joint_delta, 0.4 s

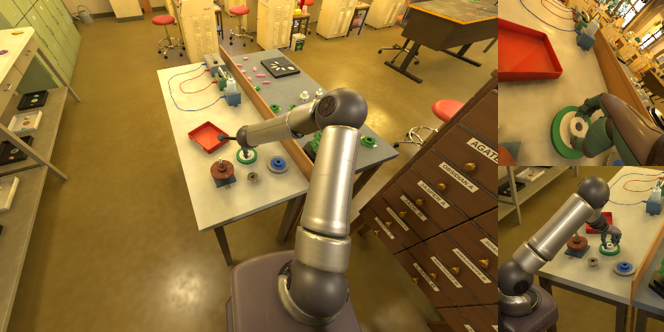R joints 19 54 41 95 -98 38 95, 641 69 33, 0 0 -100, 97 -24 0, 31, tips 15 23 124, 25 69 125, 6 69 125, -10 43 56, -22 42 51. Torso joints 615. Camera 18 144 734, 61 -8 -79, -13 -99 0

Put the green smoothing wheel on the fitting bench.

R498502497500494500507485t503522494i498488497m500490497r500500500l500500500
